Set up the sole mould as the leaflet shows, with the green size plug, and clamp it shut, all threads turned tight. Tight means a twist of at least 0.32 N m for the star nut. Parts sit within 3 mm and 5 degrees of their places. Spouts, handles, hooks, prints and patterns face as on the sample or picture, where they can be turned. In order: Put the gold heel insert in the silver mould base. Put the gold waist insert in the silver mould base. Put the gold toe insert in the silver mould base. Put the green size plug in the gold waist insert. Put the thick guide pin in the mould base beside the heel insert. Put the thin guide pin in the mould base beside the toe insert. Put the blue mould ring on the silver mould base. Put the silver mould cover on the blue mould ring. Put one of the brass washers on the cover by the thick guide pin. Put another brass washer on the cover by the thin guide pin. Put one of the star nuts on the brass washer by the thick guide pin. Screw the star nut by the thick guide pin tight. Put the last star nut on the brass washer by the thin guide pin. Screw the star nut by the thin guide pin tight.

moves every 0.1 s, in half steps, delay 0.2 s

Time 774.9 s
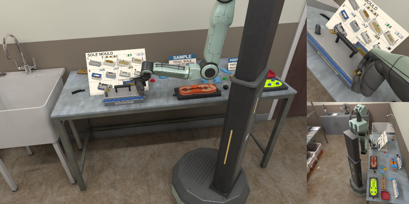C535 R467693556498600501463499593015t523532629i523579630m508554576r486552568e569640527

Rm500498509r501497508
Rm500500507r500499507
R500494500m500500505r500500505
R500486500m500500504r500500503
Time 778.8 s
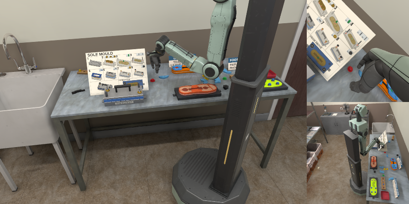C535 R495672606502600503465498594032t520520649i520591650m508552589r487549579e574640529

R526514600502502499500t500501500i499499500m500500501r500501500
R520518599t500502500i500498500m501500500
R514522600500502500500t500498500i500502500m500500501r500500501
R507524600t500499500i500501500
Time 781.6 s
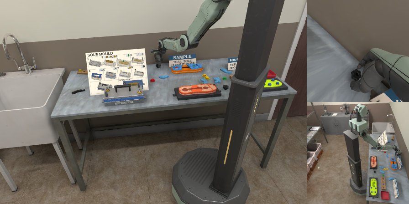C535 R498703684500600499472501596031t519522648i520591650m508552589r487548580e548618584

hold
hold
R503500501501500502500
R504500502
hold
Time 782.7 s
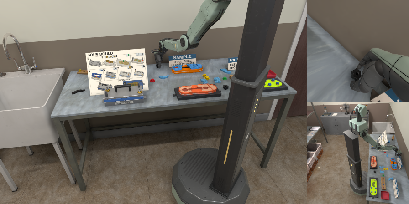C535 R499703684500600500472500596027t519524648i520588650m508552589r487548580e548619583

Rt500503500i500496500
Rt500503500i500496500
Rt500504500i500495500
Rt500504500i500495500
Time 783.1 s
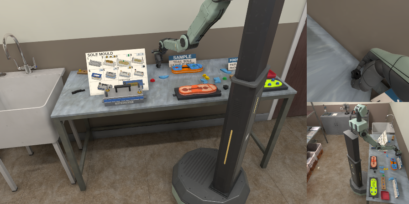C535 R499703684500600500472500596021t520528649i520584650m508552589r487548580e548619583

Rt500504500i501495500
Rt500502499i500497499r500500499
Rt500507498i501492498m500500497r500500497
Rt501512497i501488497m500500496r500500496
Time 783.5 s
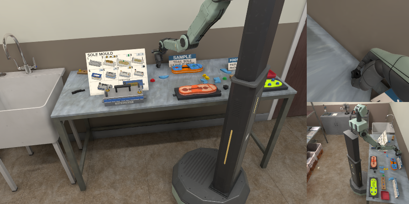C535 R499703684500600500472500596018t520530649i520581650m508552589r487548580e548619583

Rr500500496
Rt501513497i502488497m500500496r500500497
Rm500500496r500500497
Rm500500496r500500497
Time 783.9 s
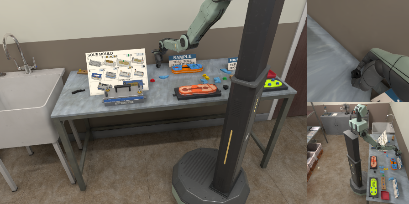C535 R499703684500600500472500596016t520531648i520580650m508552585r487549575e548619583

Rt501512498m500500496r500501497
R500490500m500500496r500501497
R500476500
R495458492500498500500m500501497r500501497
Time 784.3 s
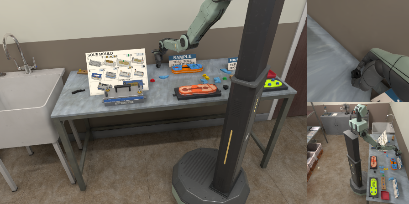C535 R499702684500600500472500596016t520531648i521580650m508552579r487549571e549619583

R484440479502494499500
R474428467503492501500
R465420453501492502500m500501499r500501499
R461416446500492500500
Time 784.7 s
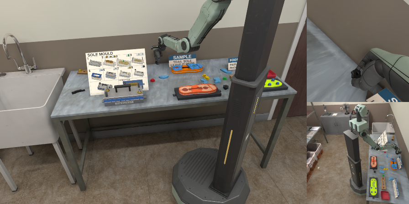C535 R496690680499600501469498595017t520531649i521580650m508553577r487550568e550624577

R457416444500490500500
R456418442500490500500
R455418441500490500500
R455418441500490500500
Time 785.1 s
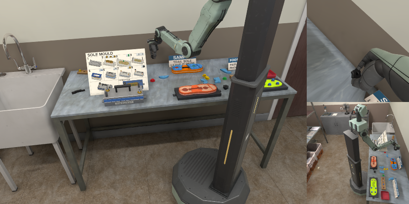C535 R487672668499600503463497593017t520531649i521580650m508554576r486551568e550627569

R455420441498490501500
R455418441499490503500
R456418443501490502500
R454420439500490500500
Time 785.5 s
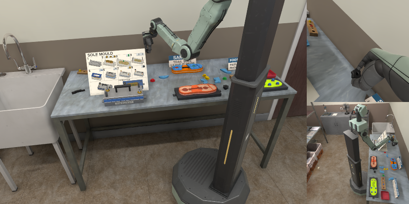C535 R477654655497600504456495590017t520531649i521580650m508554576r486551568e546628565

R450424437500490500500
R447432432500488500500
R443444425498486501500
R438456421498484501500
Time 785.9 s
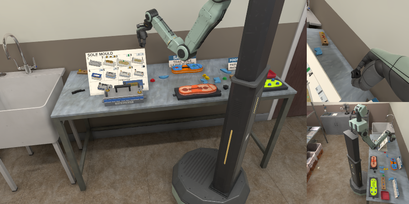C535 R467638641496600505449494586017t520531649i521580650m508554576r486551568e540627563

R436474418498482501500
R436492415499480498500
R435508413499480498500t502512497
R437526417497480499500
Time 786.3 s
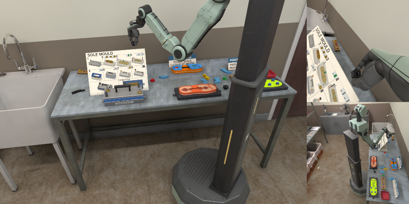C535 R453631623496600504438494578017t520531649i521580650m508554576r486551568e534626558

R440542420497480499500
R443550425497480499500
R446556426497482499500
R447560427497482499500
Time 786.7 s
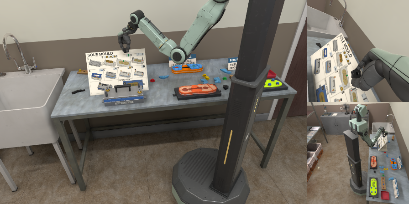C535 R439640605497600503427496568017t520531648i521580650m508554576r486551568e532627551

R447562427500482500500
R447562427500480500500
R447562427497480499500
R446562430497482499500
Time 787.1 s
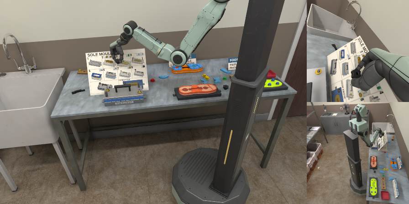C535 R427653589498600502418498557017t520531648i521580650m508554576r486551568e531628545

R446564430500482500500
R450562432500482500500
R455556441498484501500
R467548455498488501500
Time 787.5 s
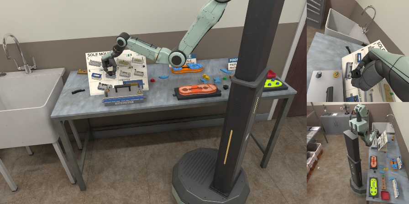C535 R416667573500600501411500545017t520531648i521580650m508554576r486551568e527626541

R481540474
R492526491
R497510499
R501502502500498500500
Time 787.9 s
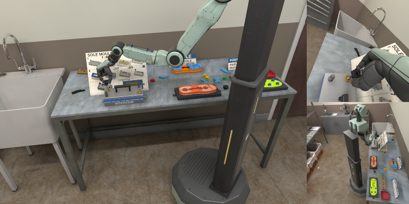C535 R411676566500600500408500540017t520531648i521580650m508554576r486551568e524625539

hold
hold
R500506500
R501514497
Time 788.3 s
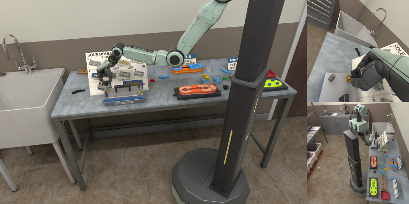C535 R411676566500600500408500539017t520531648i521580650m508554576r486551568e524625539

R501518497
R500516500
R500514500
R500510500
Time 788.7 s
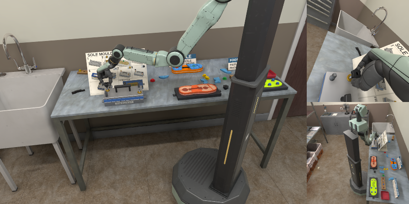C535 R411680566500600500408500539017t520531648i521580650m508554576r486551568e524625539

R500510500
R500512500
R500512500
R500510500500504500500
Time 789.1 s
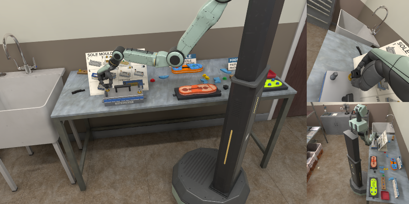C535 R411683566500600500408500539017t520531648i521580650m508554576r486551568e524625539

R501506502500516500500
R501502502500530500500
R501502502500544500500
R501502502500554500500
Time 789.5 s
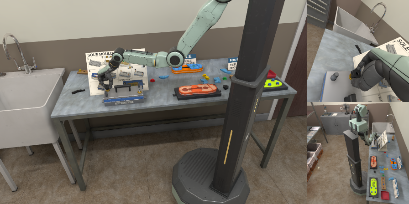C535 R411684566500600500413500550017t520530648i521580650m508554576r486551568e524625538

R498502501500554500500
R498502501500548500500
R498502501502530499500
R498502501501512497500
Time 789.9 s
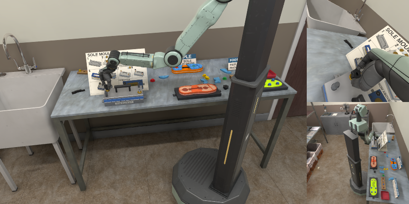C535 R411684566499600499439500579018t520530648i521579650m508554576r486551568e519622534

hold
R501502502500500500500
Ri501490498
Rt502512498i501491498
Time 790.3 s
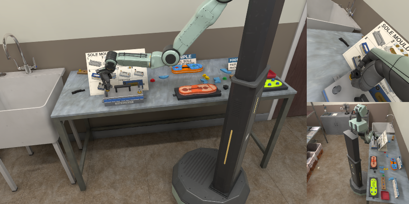C535 R411684566500600500444500583018t520530648i521579650m508554576r486551568e517621534

Rt501505499i500496499
Rt500499500i500500499
Ri500501500
hold
Rt500499500i500501500
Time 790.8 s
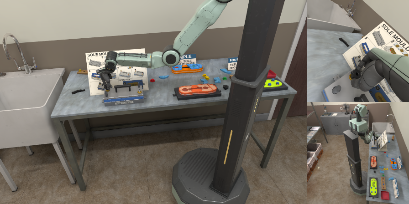C535 R411684566500600500443500582020t520528648i521581650m508554576r486551568e517621534

Rt500498500i500502500
Rt500494500i500507500m500499502r500499502
R498500501i499507500m500499507r500498506
Rt500497500i499506500m500498509r500499506
Rm500499509r500499507
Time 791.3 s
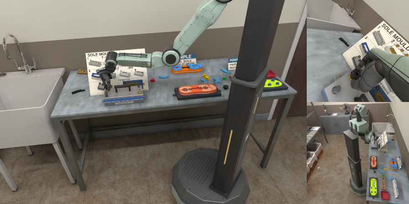C535 R411684566500600500443500582027t520523648i520587650m508553579r487550570e517621534

Rm500500506r500499506
Rm500501504
Rr500500503
Rr500500501
